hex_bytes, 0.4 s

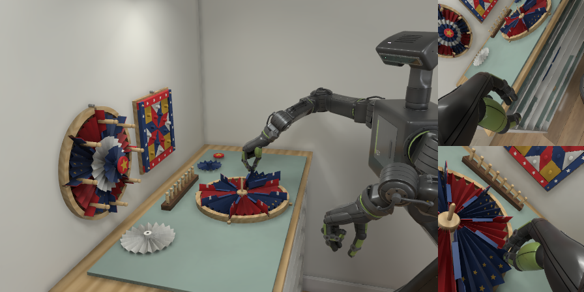R 113 572 1412, -3 100 2, -97 -3 24, 0, tips 15 42 124, 24 54 125, 6 53 125, -10 43 56, -22 42 51. L 268 504 749, -1 100 0, 66 0 -75, 22, tips 15 -28 125, 24 -65 125, 7 -65 125, -10 -41 66, -21 -40 59. Base. Camera 1511, -1 32 95, 100 3 0

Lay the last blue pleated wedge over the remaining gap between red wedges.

87E8338A0800800800FFF800800800800800800800800800800800800800800800800800800800800800C62800800800800800800800800800800800800800800800800800800
